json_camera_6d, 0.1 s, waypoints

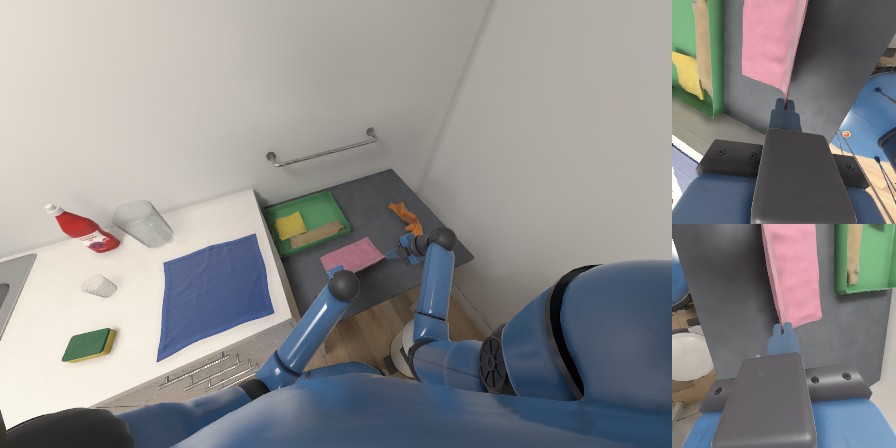R 201 114 834, -48 31 82, -41 -91 10, 2. L 8 196 772, -6 20 98, 42 89 -16, 2. Base. Head -10 52. Camera 1622, 0 -61 -79
{"right": {"position": [0.201, 0.114, 0.834], "rotation": [-0.774, 0.288, -0.564, -0.410, -0.906, 0.101], "gripper": 0.002}, "left": {"position": [0.008, 0.196, 0.772], "rotation": [0.904, -0.405, 0.137, 0.424, 0.892, -0.157], "gripper": 0.002}, "base": [0.000, 0.000, 0.000], "head": [-0.176, 0.909]}

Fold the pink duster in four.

{"right": {"position": [0.198, 0.106, 0.840], "rotation": [-0.773, 0.293, -0.563, -0.408, -0.909, 0.087], "gripper": 0.000}, "left": {"position": [0.005, 0.190, 0.782], "rotation": [0.904, -0.406, 0.135, 0.423, 0.895, -0.140], "gripper": 0.003}, "base": [0.000, 0.000, 0.000], "head": [-0.176, 0.909]}
